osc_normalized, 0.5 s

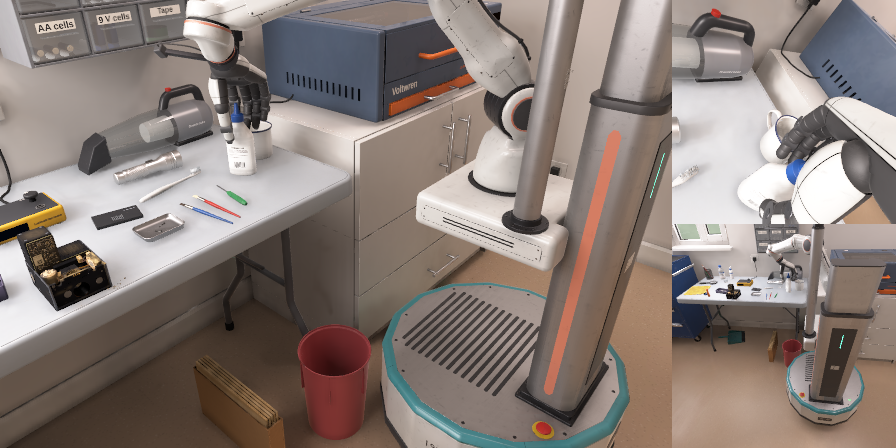R 580 366 855, 0 -1 -100, 56 -83 1, 59, tips 22 27 176, 30 107 178, 6 106 178, -18 107 173, -39 110 155. Camera -401 1075 1279, 59 -63 -50, -74 -67 -2

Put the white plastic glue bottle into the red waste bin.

[0.004, -0.002, -0.028, 0.000, 0.000, 0.000, 0.19, 0.000, 0.010, 0.001, 0.000, -0.014, 0.004, 0.000, -0.011, 0.000, 0.000, -0.009, 0.000, 0.000, -0.006, 0.000]
